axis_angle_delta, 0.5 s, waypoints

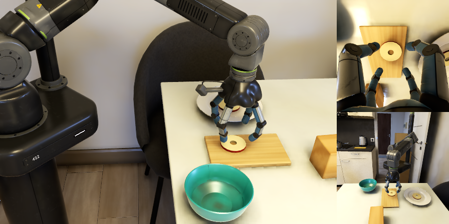R 443 363 62, 0 0 -100, 0 100 0, 83, tips 0 -50 146, 49 0 146, 0 50 146, -50 0 146. Camera 797 -318 615, -54 63 -56, 76 65 1

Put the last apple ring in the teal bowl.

position: 0.3 -0.5 -1.6; rotation: -0.68 -0.65 -0.34 0.2; gripper: 8.3; thumb: 0.0 0.0 0.0; index: 0.0 0.0 0.0; middle: 0.0 0.0 0.0; ring: 0.0 0.0 0.0
